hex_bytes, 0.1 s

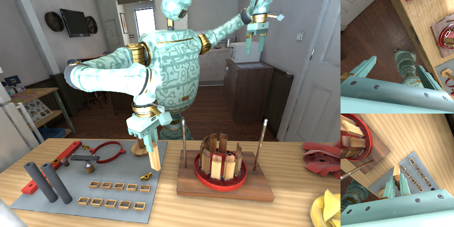R -85 308 374, -1 100 1, -57 0 -82, 13. L 416 116 827, 0 100 0, -81 0 -59, 110. Base. Camera 543, -4 47 88, 100 9 0

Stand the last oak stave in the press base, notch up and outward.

8D86EE7997FA7EF88AFFF800800800800800800000800800800
